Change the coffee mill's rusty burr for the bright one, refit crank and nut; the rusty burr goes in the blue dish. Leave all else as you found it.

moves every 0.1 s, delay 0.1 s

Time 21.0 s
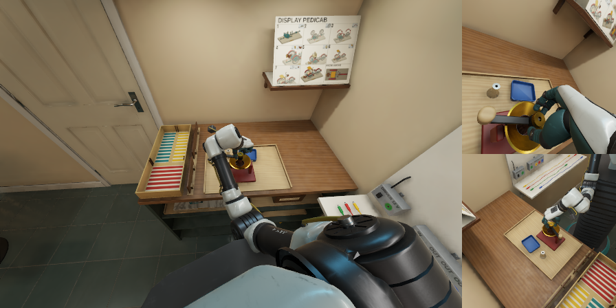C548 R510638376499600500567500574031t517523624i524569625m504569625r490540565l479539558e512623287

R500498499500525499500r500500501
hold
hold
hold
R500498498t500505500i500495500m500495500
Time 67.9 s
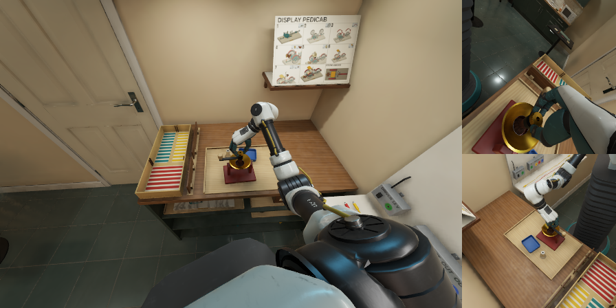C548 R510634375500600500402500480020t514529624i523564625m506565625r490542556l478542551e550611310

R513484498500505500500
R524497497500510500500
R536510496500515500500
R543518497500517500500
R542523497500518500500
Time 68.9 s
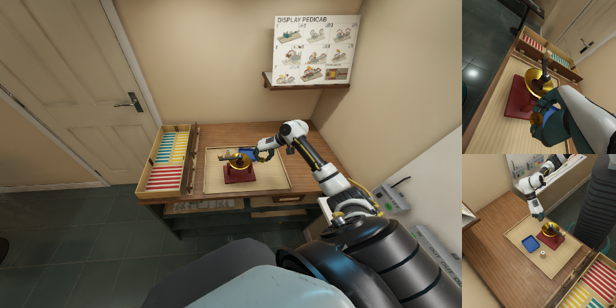C548 R540648374500600500404500527020t513529624i523564625m506565625r490542556l478542551e584606295

R537535498500520500500
R535534498500519500500
R529529498500517499500
R522523498501515499500t503519494i499490497r500501499
R514520499
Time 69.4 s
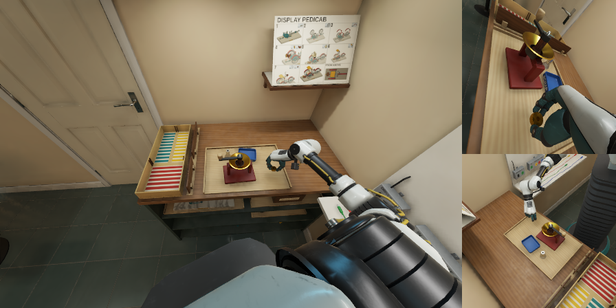C548 R556664373500600500417500556020t513529624i523564625m506565625r490542556l478542551e594602285

R509520499500504500500
R503520499500501500500
R501518500t502514496i498493498m500493498
R499511499t501505499i499498499m500498499
R499503499t500499500i500501500m500501500
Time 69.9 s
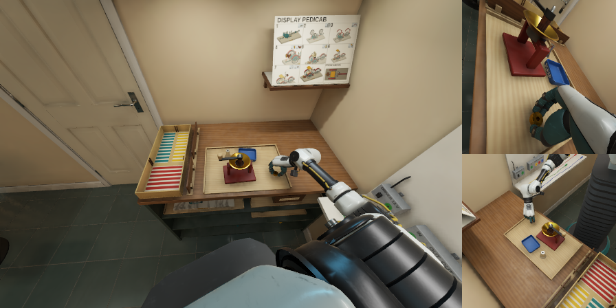C548 R560675373499600500420500561021t514528624i524564625m506565625r490543556l478542551e591607283

Rt500497500i501503500m500503500
Rt500495500i500505500m500505500
Rt501494500i500507500m500507500r500498504l500498504
Rm500505500r500499504l500499503
R499498500t501498500m500502500r500498507l501498506
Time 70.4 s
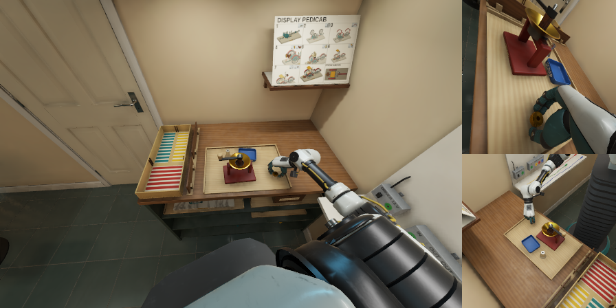C548 R560675373500600500420500560034t514522624i524571625m506572625r490542558l478541552e591607283

Rl501499502
Rr500500504l500500502
Rr500500502l500500502
Rr500500502
Rr500500502
Rr500500502l500500502
R498491499
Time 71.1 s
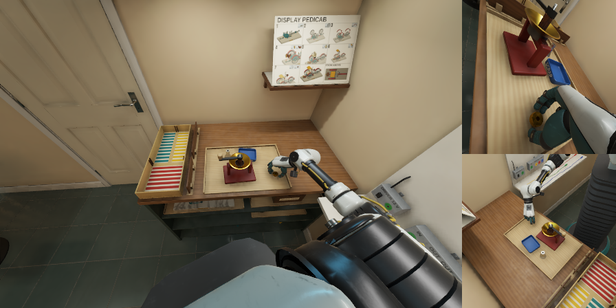C548 R560675373500600500420500560036t515521624i524572625m506573625r490541565l478540558e591607283

R497479499
R492469500500503500500l501500501
R485466500500508500500
R475466500500513500500
R466465500500517500500
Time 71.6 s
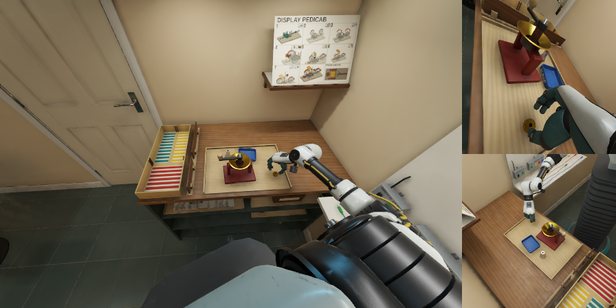C548 R557666373500600500423500564036t515521624i524572625m506573625r490541566l479539560e595603283

R461466501500519500500
R460466502500520500500
R460467502500520500500
R459468501500520500500
R457469501500520500500
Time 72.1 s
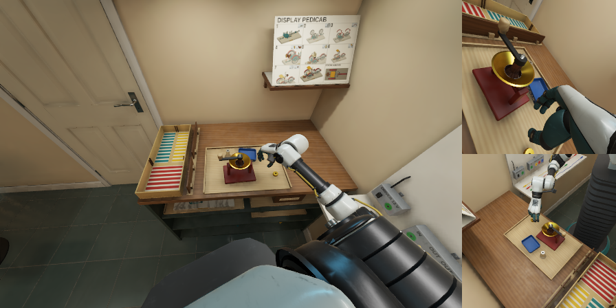C548 R538648374500600500450500586036t515521624i524572625m506573625r490541566l479539560e581616282

R456470502500520500500
R454470502500520500500
R455471502500520499500
R460475501499518499500
R468480500499514499500
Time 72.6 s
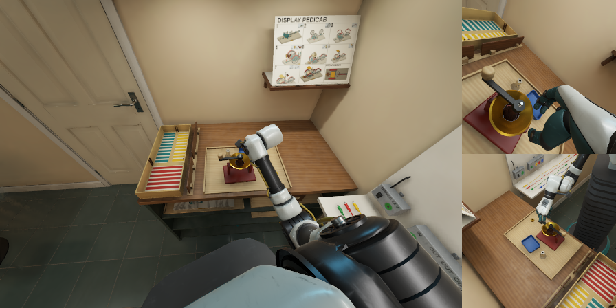C548 R519635375499600501479499598036t515521624i524572625m506573625r490541566l479539560e547627286

R480488500500508499500
R491494500
R498498499500501500500
hold
hold
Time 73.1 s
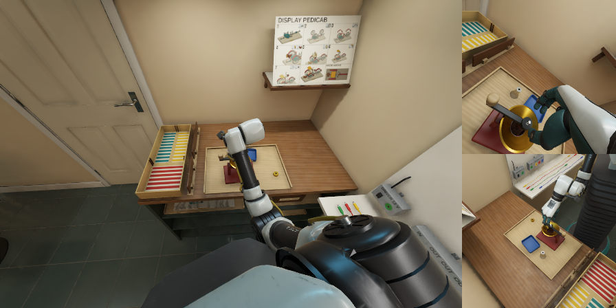C548 R511630375500600500492500600036t515521624i524572625m506573625r490541566l479539560e529626288

R499510498i499501500
R498522498t501505499i499498500m500498499r500500499l500500499
R499528498t500504500i500496500m500496500l500499500
R499524499t500502500i500497500m500498500
R499515499t500507499i500497500m500496500r500500499l500500499
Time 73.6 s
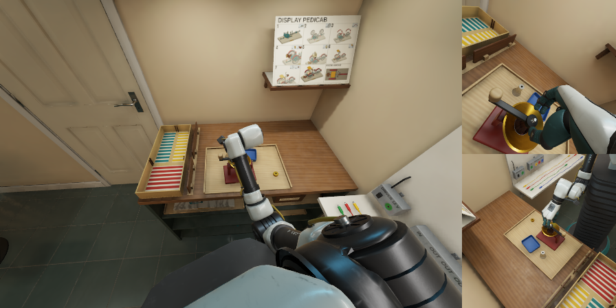C548 R510637375500600500492500600031t515524624i523571625m506571625r490541566l479539559e529628284

R499506499t500502500i500497500m500496500r500500501l500501500
Rt500502501i500496501r500500501
Rt500496501m500496501l500500501
Ri500496500m500496500
Rt501506499i500497499m500498499r500500499l500500499
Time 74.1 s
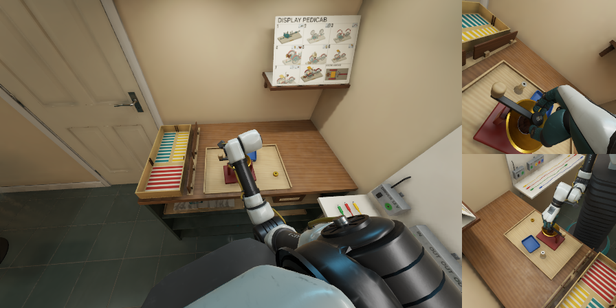C548 R510641375500600500493500600024t515527624i524566626m506566625r490540566l478540560e530629282

Rt501516496i499494498m500495497r500500497l501500497
Rt502522493i499492497m500492496
R500495499500500502500t501519494i499492497r500500497l501501497
R501491499500500506500t500513497i499493498m500493498r500500497
R503485500500500512500m500492497r500500497l500500498
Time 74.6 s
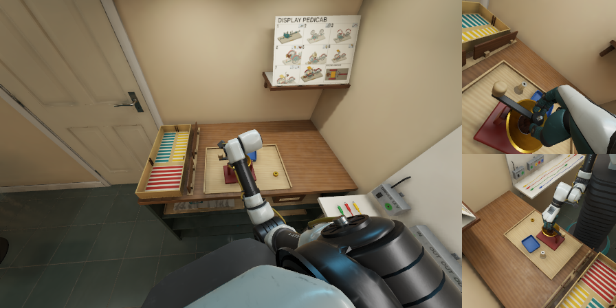C548 R510641375499600500492500600019t516530623i524563625m506565625r490540563l479540557e531629283

R504482500499500516500t501516495i499493498m500491497r500500497l500500498
R505474499499500515500t501519494i499492498m500491497r500500497l500500498
R506465499499500510500t501520494l500501498
R514466500500497505500i498491497r500501497l500501498
R528477501500492502500t500512496i498494498m500493497l500501498
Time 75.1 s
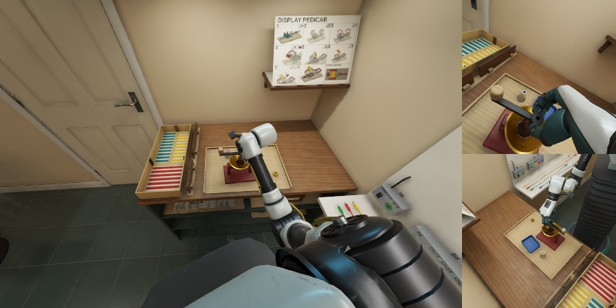C548 R511631375478598499492500600019t516530624i524563625m506564625r490540559l479540553e545627287

R540490501499489500500t500515495i498493497m500491496l500501498
R545496502499488500500t500518494i498492497m500490496r500501499
R544498502500488500500t501520494i499492497
R544499502500487501500r499501499
R543501502500487501500r499501499
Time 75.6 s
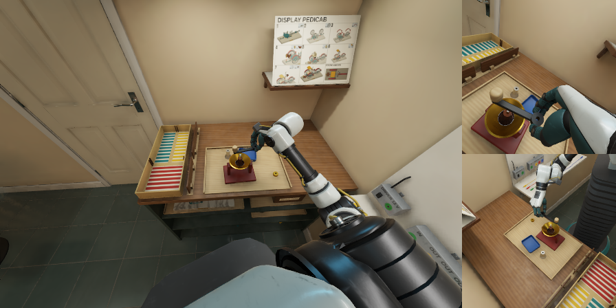C548 R529626376478597494476500597019t516529624i524563625m506564624r490542557l478542551e583610291

R543504504500486501500
R542515509500484500500
R539526515500483500500
R527539518500482500500
R515547519500482500500
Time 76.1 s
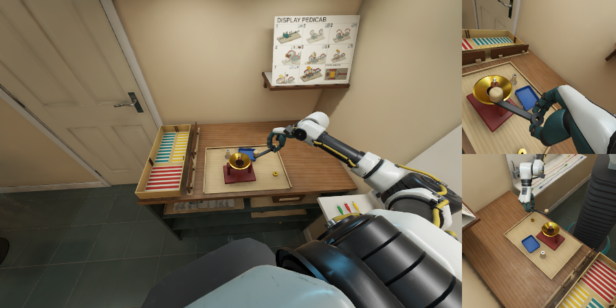C548 R551632380480597488452500588019t516530624i524562625m507564624r490543556l478542551e604583291

R505552519500483500500
R501551519501484500500
R500546516501485499500
R500538512501487498500
R500531507503492496500
